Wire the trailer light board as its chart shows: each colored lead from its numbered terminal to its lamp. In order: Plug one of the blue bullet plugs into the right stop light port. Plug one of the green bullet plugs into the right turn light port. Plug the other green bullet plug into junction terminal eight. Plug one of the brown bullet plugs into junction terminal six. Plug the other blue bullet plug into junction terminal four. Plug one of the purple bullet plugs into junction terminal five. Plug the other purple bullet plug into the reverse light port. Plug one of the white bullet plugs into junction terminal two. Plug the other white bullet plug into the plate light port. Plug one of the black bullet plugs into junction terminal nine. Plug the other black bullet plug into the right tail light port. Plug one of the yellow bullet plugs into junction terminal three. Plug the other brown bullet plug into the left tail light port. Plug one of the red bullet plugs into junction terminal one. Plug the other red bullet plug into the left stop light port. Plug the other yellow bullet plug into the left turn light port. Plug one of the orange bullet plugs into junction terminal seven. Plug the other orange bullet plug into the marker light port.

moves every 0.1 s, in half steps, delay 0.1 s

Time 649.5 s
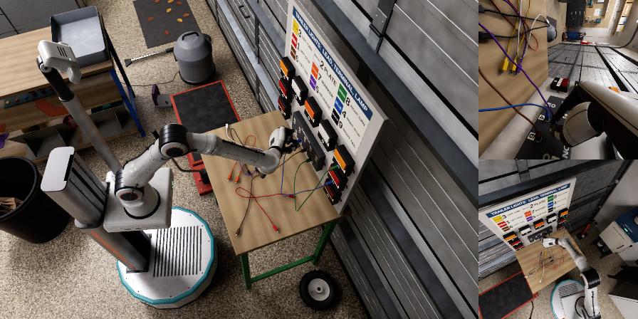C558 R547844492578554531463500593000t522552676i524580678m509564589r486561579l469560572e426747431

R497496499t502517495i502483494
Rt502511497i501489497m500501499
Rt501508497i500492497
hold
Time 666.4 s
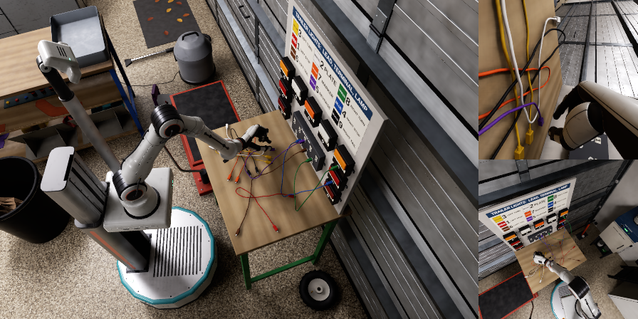C558 R516875512583556499500500600007t521546676i526587678m506562606r486557594l470556585e418746453

Ri500501500m499499495
Ri499501500
Rm500499495
Ri498500500m500499495
Rm500500495
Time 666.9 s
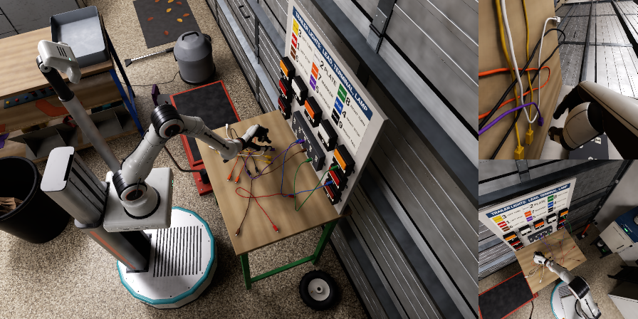C558 R516874512583556500500500600007t521546676i526587678m506561601r486557594l470556585e418746453

Rm501499496
Rm501498496
Ri499501500m501498497
Ri499501500m501498497
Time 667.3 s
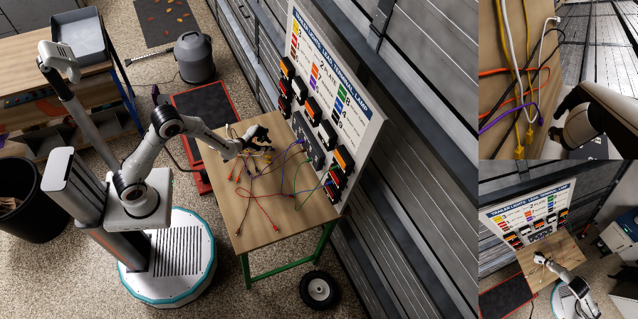C558 R516874512583556500500500600006t521546676i524587678m507559595r486557594l470556585e418746453

Rm501498497
Ri499500500
Rm500499498
hold
